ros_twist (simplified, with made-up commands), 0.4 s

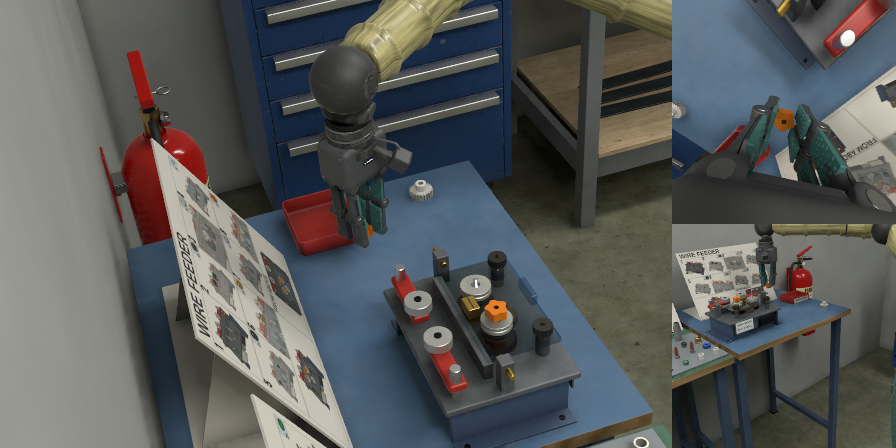R 839 -380 131, -1 0 -100, 98 22 0, 24. Camera 1401 611 1009, -37 -70 -61, -84 54 -11

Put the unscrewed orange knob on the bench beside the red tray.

twist: {linear: {x: 0.034, y: -0.138, z: -0.173}, angular: {x: -0.01, y: -0.01, z: -1.81}}
gripper: {position: 0.000}
